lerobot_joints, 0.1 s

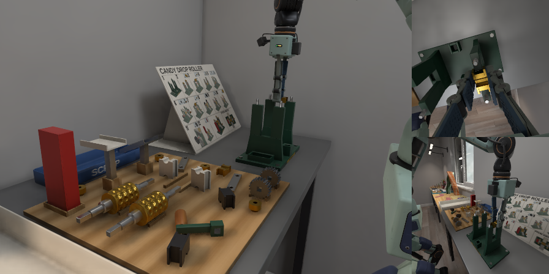R joints 34 32 -17 85 10 64 -53, 409 -395 187, 0 -1 -100, 0 -100 1, 23. Torso joints 326. Base. Camera 150 548 312, 47 -84 -28, -87 -49 3
{"j1.pos": 34.3, "j2.pos": 32.2, "j3.pos": -17.1, "j4.pos": 85.0, "j5.pos": 9.9, "j6.pos": 63.9, "j7.pos": -53.1, "grip.pos": 16, "t1.pos": 326.1, "forward.pos": 0.0, "left.pos": 0.0, "turn_left.pos": 0.0}

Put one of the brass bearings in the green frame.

{"j1.pos": 34.4, "j2.pos": 32.5, "j3.pos": -17.0, "j4.pos": 85.6, "j5.pos": 10.0, "j6.pos": 63.0, "j7.pos": -53.3, "grip.pos": 9, "t1.pos": 326.1, "forward.pos": -0.1, "left.pos": -0.1, "turn_left.pos": 0.0}
